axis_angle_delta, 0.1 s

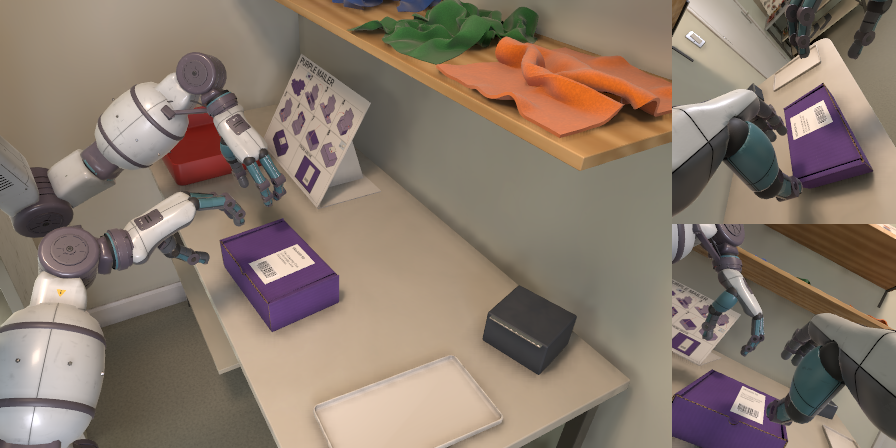R 420 90 206, 69 17 -71, 71 5 70, 74, tips 21 11 153, 30 105 155, 5 105 154. L 549 240 188, 18 2 -98, -28 96 -3, 75, tips 21 -10 153, 30 -105 155, 6 -105 154. Base. Camera 264 -706 779, 36 73 -58, 89 -45 -1

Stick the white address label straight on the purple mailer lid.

right position: 0.0 0.0 0.0; rotation: -0.44 0.89 -0.08 0.1; gripper: 7.4; thumb: 0.0 0.0 0.0; index: 0.0 -0.1 0.0; middle: 0.0 0.0 0.0
left position: 0.1 4.5 2.0; rotation: -0.03 -0.46 0.89 3.9; gripper: 7.4; thumb: 0.0 0.0 0.0; index: 0.0 0.0 -0.1; middle: 0.0 0.0 0.0
base: 0.0 0.0 0.0
